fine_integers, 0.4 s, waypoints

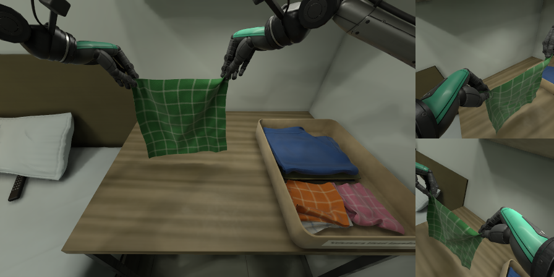R 587 -51 1138, 11 41 -91, 91 32 26, 0, tips 12 46 124, 22 49 125, 2 50 127, -12 47 122, -27 49 109. L 585 201 1116, 10 -48 -87, -96 17 -21, 0, tips 15 -47 123, 21 -55 127, 4 -50 125, -13 -47 121, -28 -49 109. Base. Head 0 32. Camera 154 0 1285, 76 0 -65, 0 -100 0
58690,-5063,113783,-16391,-24357,-6172,0,1227,4648,12432,2171,4945,12541,177,5034,12709,-1227,4690,12160,-2747,4913,10942,58536,20092,111617,17663,-22174,6728,0,1493,-4724,12273,2089,-5459,12652,439,-5044,12470,-1289,-4686,12145,-2764,-4928,10930,0,0,0,-3,5593

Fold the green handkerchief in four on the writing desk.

59691,-5587,112763,-18430,-22910,-6665,0,2023,8428,10329,1836,2682,11411,573,3609,11871,-1226,4738,12162,-2752,4944,10943,59410,20248,112725,18443,-22962,6561,2,1997,-7926,10330,1926,-3092,11542,492,-4065,11960,-1289,-4681,12145,-2755,-4952,10921,3,-1,1,-3,5599
